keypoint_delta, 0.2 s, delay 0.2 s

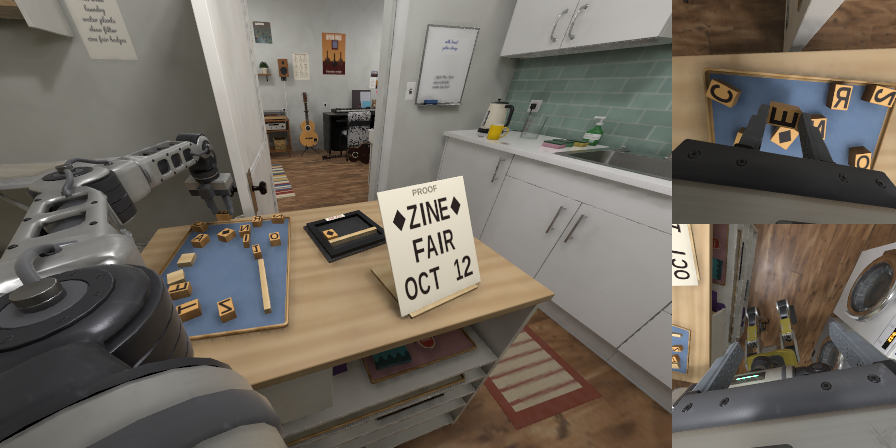R 299 -16 -21, 0 100 0, 71 0 -71, 110. L -356 333 623, 0 98 21, 100 0 1, 39. Base. Head 45 32. Camera 414, 0 52 85, 100 0 0

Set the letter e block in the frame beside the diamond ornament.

R500500500 L629498491455500522488501460
